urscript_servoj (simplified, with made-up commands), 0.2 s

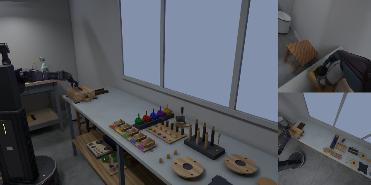R joints 76 43 -88 60 51 -59 64, 648 -354 65, 0 0 -100, 82 -57 0, 22, tips 12 15 104, 12 63 105, 6 37 62, -8 34 55, -18 33 50. Torso joints 643. Base. Camera -1639 -1030 732, 95 -3 -31, -4 -100 -2
servoj([1.3323, 0.7583, -1.5320, 1.0437, 0.8966, -1.0215, 1.1196])
rq_move(186)
set_thumb([0.012, 0.015, 0.104])
set_index([0.012, 0.063, 0.105])
set_middle([0.006, 0.037, 0.062])
set_ring([-0.008, 0.034, 0.055])
set_little([-0.018, 0.033, 0.050])
set_torso([0.643])
set_base([0.000, 0.000, 0.0000])

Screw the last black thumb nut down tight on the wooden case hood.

servoj([1.3354, 0.7607, -1.5308, 1.0482, 0.8974, -1.0258, 1.1185])
set_thumb([0.013, 0.016, 0.104])
set_middle([0.006, 0.036, 0.062])
set_little([-0.018, 0.033, 0.049])
